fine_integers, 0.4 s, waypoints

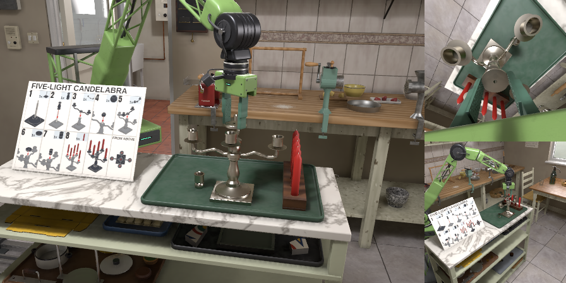R 897 -3 212, 0 0 -100, -100 1 0, 48. Base. Camera 1585 -669 511, -71 61 -34, 65 76 1
89690,-310,21206,22125,-22272,24,4763,0,0,0

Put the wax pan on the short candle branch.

90077,-468,19851,22136,-22272,44,4188,-7,-6,0
